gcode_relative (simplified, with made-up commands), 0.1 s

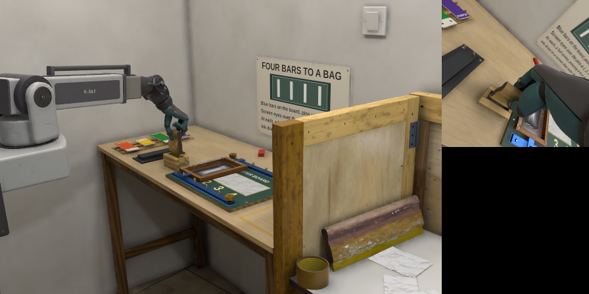R 633 220 125, -13 0 -99, 99 -2 -13, 11, tips 15 34 122, 24 59 122, 7 59 123, -8 28 65, -17 31 57. Base. Camera -258 -1422 645, 53 79 -29, 82 -57 -4

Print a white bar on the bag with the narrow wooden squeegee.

G91 G1 X-0.4 Y0.0 Z-4.2 A0.0 B0.0 C0.0 S0.0
